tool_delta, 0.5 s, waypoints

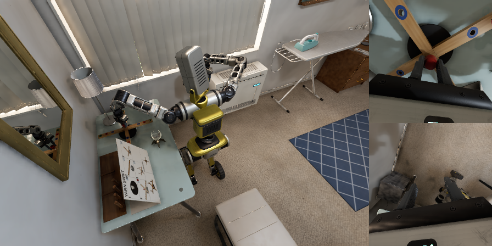R 123 995 1352, 0 100 0, 89 0 -45, 64. L -576 1095 933, 0 100 -1, 91 0 -41, 29. Base. Camera 1947, -5 76 64, 100 7 0

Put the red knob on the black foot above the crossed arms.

R500500500 L499500510500500500471 B500500500
